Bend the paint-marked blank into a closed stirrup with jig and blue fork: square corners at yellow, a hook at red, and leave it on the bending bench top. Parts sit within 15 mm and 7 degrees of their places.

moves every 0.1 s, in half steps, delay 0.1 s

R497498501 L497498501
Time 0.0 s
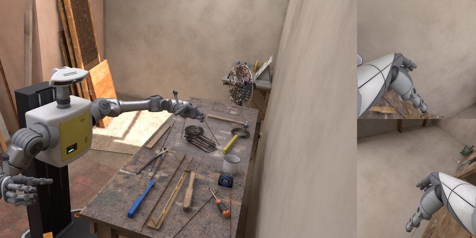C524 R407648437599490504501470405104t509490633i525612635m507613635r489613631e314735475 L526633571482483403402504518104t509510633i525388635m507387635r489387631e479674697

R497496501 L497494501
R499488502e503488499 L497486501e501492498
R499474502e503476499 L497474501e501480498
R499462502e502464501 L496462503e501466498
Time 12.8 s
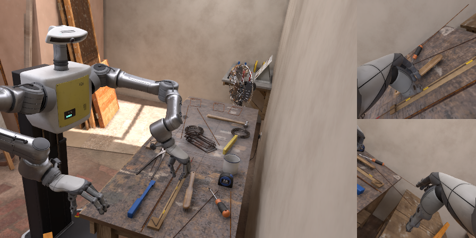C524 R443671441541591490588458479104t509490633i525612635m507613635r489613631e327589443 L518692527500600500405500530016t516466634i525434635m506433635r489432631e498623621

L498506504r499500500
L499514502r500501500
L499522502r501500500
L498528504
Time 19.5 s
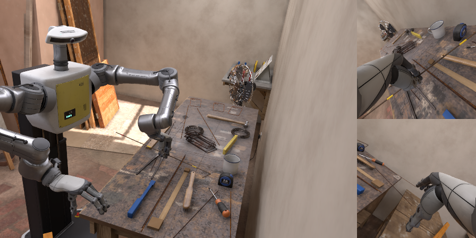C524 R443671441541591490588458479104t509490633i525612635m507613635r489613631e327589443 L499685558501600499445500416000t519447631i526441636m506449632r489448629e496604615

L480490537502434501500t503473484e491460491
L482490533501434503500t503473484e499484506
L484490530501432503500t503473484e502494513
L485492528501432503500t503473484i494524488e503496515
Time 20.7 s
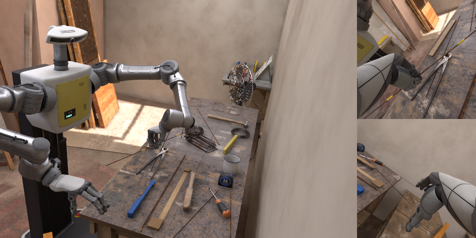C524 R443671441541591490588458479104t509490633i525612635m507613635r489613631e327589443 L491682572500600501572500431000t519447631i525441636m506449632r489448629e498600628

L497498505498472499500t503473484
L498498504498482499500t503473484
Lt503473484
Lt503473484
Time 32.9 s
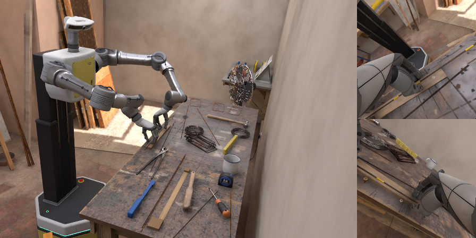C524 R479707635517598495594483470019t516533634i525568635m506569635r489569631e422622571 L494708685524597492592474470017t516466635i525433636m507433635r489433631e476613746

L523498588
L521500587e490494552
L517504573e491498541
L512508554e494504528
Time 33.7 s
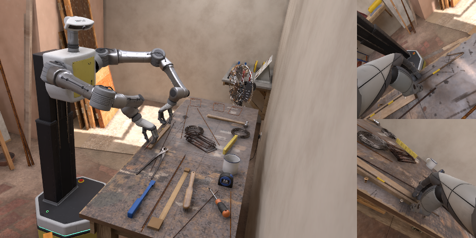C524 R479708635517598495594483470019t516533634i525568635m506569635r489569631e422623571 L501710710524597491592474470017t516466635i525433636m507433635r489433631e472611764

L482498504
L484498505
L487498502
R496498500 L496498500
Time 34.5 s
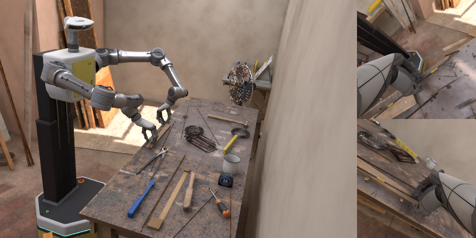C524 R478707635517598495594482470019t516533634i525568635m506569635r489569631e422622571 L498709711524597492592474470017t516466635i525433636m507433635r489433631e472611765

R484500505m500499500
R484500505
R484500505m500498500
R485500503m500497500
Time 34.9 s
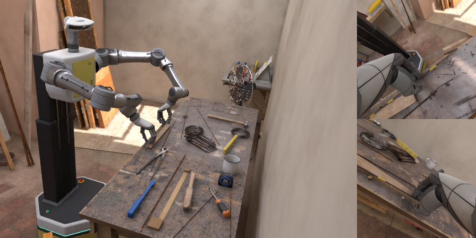C524 R476707636517598495594482470020t516533634i525569635m506570635r489569631e422623571 L499709711524597492592474470017t516466635i525433636m507433635r489433631e472611765

R487500502
R490500501
hold
hold
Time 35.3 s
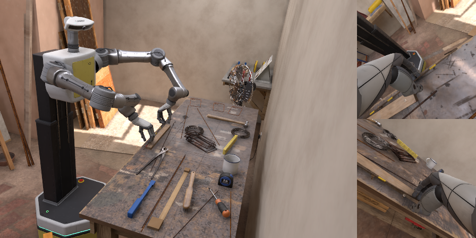C524 R474707637517598495594482470020t516533634i525569635m507569636r489569631e422623571 L499709711524597492592474470017t516466635i525433636m507433635r489433631e472611765

R496496498t500499500 L498494499
R496490498t499496499i500504500m500501499r500504500 L497490501t500503500i500497500m500497500r500496500
R496478491500498500500t499493499i500507500m500507499r500507500 L495484502t499507500i500493500m500493500r500493500
R495466479t498490500i500510500m500511500r500510500 L491482504499500497500i500493500m500493500r500493500
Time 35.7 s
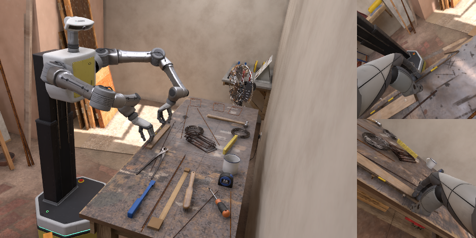C524 R473707637517598495594482470021t515532634i525570635m506568635r489570631e422622571 L499709711524597492592474470018t516467635i525432636m507432635r489432631e472610765

R493456458500496500500t498489500i500511500m500512500r500510500 L484484509498500495500
R491452438500492500500t498490500i500510500m500511500r500510500 L477486517499502493500
R489452424500490500500m500507500 L471490523498504492500
R488456421500490500500 L471492525498504492500
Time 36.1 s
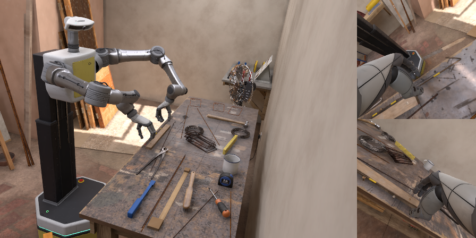C524 R473699629517598495595482473047t513519634i525583635m507583635r489583632e416615563 L497706713527596491591471470031t515473635i525425636m507425635r489425631e470607769

R491466438 L474498522497502494500
R493478458500496500500 L480500516498502495500
R495490479 L487502511
R498496492
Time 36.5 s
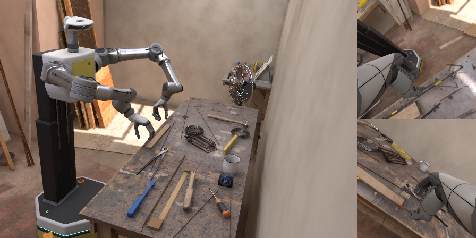C524 R471692616517598496596482478053t513516634i525585635m507586635r489586631e405607553 L492705717532594488589466469032t515473635i525425636m507425635r489425631e467605776

hold
hold
hold
hold
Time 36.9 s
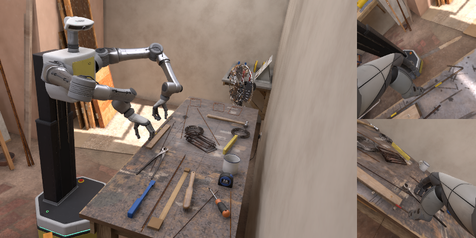C524 R471692615517598496596482478053t513516634i525585635m507586635r489586631e404606552 L492706718532594489588466468032t515473635i525425636m507425635r489425631e467605776

hold
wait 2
R500502509t501504500i500497500m500497500r500496500 L498496474501500503500t501494500i500504500m500504500r500503500
R503508520500502500500t501508500i500493500m500493500r500493500 L498492442502498505500t501493500i500506500m500505500r500504500
R507516533500504500500t502510500i500490500m500491500r500490500 L498488403503498506500i500506500m500505500r500504500e532508412
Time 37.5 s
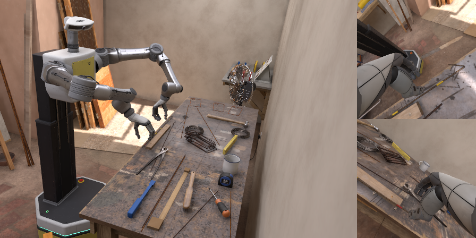C524 R471692617517598496596482478049t513518634i525584635m507584635r489584632e405606552 L492705714531594489589467468027t515470635i525427636m507427635r489426631e468605775

R510522544502506501500t502511500i500489500m500490500r500490500 L498488383502496508500t500497499i500501500m500501500r500505500
R512524550500506500500t501509500i500490500m500490500r500493500 L499490381502496508500t501493498i499503499m500502499
R511522551500506500500t500502500i499498500m500499500r500495500 L497496401502498505500t500501500i500502500m500502500
R510520553500506500500t501514496i499492498m500496499r500496500 L497508439501500503500t500502500
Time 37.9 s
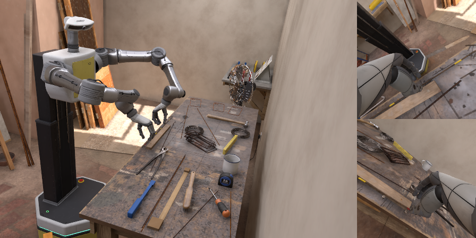C524 R474697625517599496595483474024t515530634i525571635m507572635r489573632e413611559 L492704692525596492592473470015t516463634i524432635m507431635r489432631e474608756

R509520550500506500500t500500501i500498500m500498500 L495518475
R508522541500504500500t500498501i500500501m500499501r500498500 L496520498t500501500m500501500
R505522528500504500500t500508498i499495499m500497499 L499514502
R501524514t500500501i500500501m500499500 L500506500
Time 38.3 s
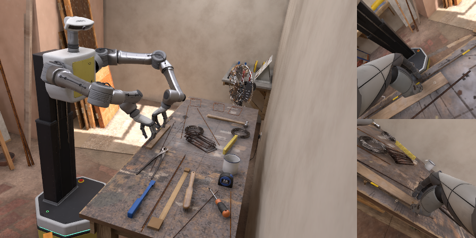C524 R476701634516599495594483470021t516533634i525569635m507571635r489569632e420617568 L492707687525597492592474470017t516466634i525433636m507432635r489432631e475611748

R498522504t500505499i500497499m500498499
R498520499t499494502i501503501m500500501
R498516499
R500510500t499496501 L500498500
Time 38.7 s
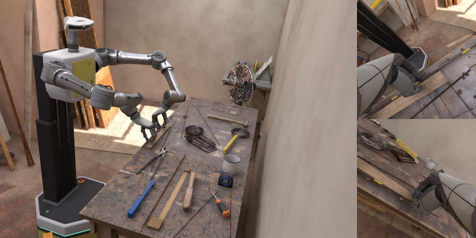C524 R476706635516599495594483470016t516535634i525567635m507569635r489569632e422621570 L492708687525597492592474470017t516466634i525433636m507433635r489432631e475612748

R501504498t500499500
R504500497 L503500499
R504498497 L504498497
R505498498 L506498497
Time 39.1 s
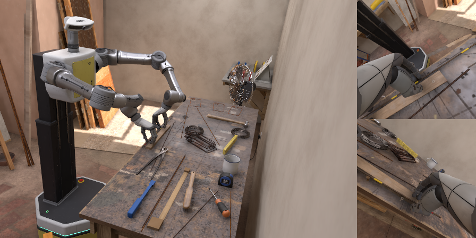C524 R477707635516599495594483470019t516533634i525568636m507569635r489569632e422622570 L493708687525597492592474470017t516466634i525433636m507433635r489432631e475612748

R504498497 L506498497
R501498498 L505498498
R501498498 L504498497
L501498498
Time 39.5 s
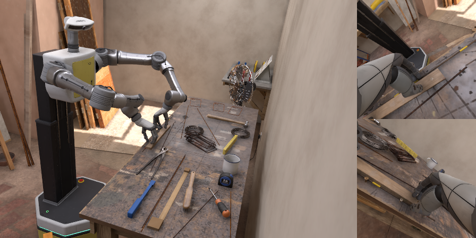C524 R478707635516599495594483470019t516533634i525568636m507569635r489569632e422622570 L494708686525597492592474470017t516466634i525433636m507433635r489432631e475613747

R497498501
R495498502 L496498503
R492498502 L492498502
R492498502 L492498502
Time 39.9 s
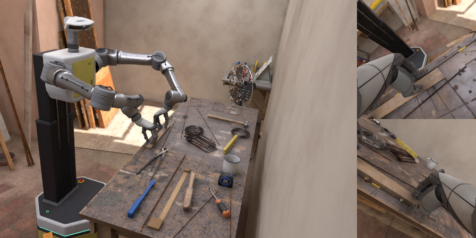C524 R478707635516599495594483470019t516533634i525568636m507569635r489569632e422622570 L495708686525597492592474470017t516466634i525433636m507433635r489432631e476613747

R492498502 L490498501
R493498501
R496498500
hold
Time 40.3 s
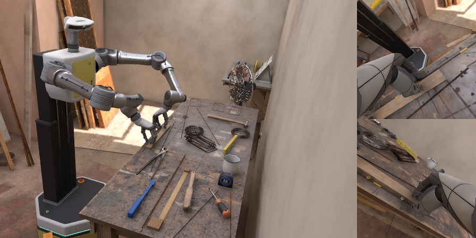C524 R477707635516599495594483470019t516533634i525568636m507569635r489569632e422622570 L493708686525597492592474470017t516466634i525433636m507433635r489432631e475612747

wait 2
R497492501t500499500i500501500m500501500r500501500 L497492501t500502500i500498500m500498500r500498500
R496486498t499495500i500505500m500504500r500504500 L498486504t499506500i500494500m500494500r500494500
R496476491t499492500i500508500m500508500r500508500 L498478517t499507500i500493500m500493500r500493500
R492470482500498500500t498490500i500510500m500510500r500510500 L496478537499500497500
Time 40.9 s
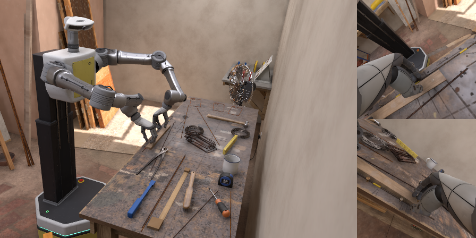C524 R477706635516599495594483470022t515531634i525570636m507570635r489570632e422621570 L493707686525597492592474470022t515468634i525430636m507430635r489430631e475612748

R486460463500494500500t498490500i500510500m500510500r500511500 L495484568498502495500
R480452444500492500500t499491500i500509500m500509500r500509500 L492496594498502492500
R476452430500492500500 L491502609498502492500
R473458428500492500500 L492506607497504494500e473482583
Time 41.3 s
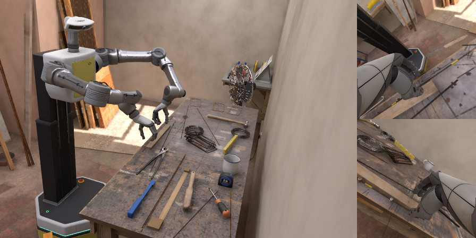C524 R475699628516599496595483473047t513519635i525583636m507583635r489584632e416614563 L493704699528595490590470469032t515473634i525426636m507425635r489425631e473607760

R479468438500492500500 L494504586498504495500e476488565
R486478458 L496504557e483498543
R494490478500498500500 L498500529e494500515
L499502511500500500500
